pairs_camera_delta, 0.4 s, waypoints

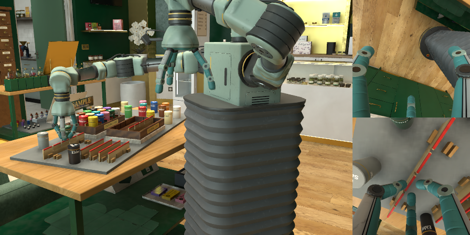R -458 76 1403, 0 97 23, 94 8 -34, 21, tips 0 -18 147, 16 9 147, -16 10 146. L 11 -87 891, 1 97 24, -35 -22 91, 142, tips 0 82 147, 71 -41 147, -71 -41 147. Base. Camera 470, 0 -97 -23

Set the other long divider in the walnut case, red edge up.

R: position x=+0 y=+21 z=+6 grip=-1 index index_x=+0 index_y=+0 index_z=+0 middle middle_x=+0 middle_y=+0 middle_z=-1 | L: position x=+0 y=+0 z=+0 rotation rx=+0.0 ry=+0.0 rz=+0.0 | base forward=+0 left=+0 turn_left=+0.0
